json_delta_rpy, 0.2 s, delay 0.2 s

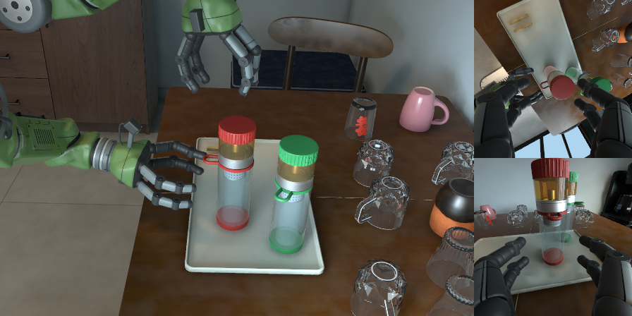R 398 66 94, 95 -24 -18, -24 -97 0, 84, tips 18 -50 146, 18 50 147, -18 50 147, -18 -50 146. L 450 86 278, 20 -6 -98, 83 -52 20, 76, tips 19 46 147, 18 -46 147, -18 -46 146, -18 45 146. Base. Camera 375 -696 656, 11 82 -56, 99 -10 4

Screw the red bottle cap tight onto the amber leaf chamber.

{"right": {"position": {"x": -4.9, "y": 1.4, "z": 3.5}}, "left": {"position": {"x": -1.9, "y": 4.0, "z": 1.3}}}
